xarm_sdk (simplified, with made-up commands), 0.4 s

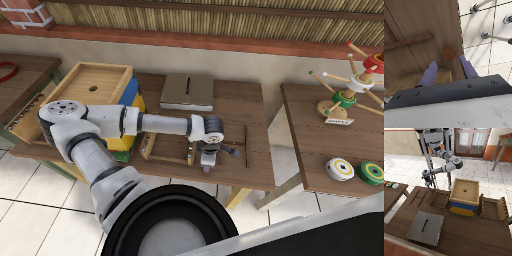R 502 -150 77, 0 0 -100, -92 39 0, 56. Base. Head -15 54. Camera 240 -19 710, 56 -15 -81, -26 -97 0
arm.set_servo_cartesian([502.1, -149.6, 77.3, -179.7, -0.1, -112.9])
arm.set_gripper_position(430)
base.move(0.0, 0.0, 0.0)
head.move(-14.8, 54.5)

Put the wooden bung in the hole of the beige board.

arm.set_servo_cartesian([501.2, -149.9, 59.7, -179.7, -0.1, -112.9])
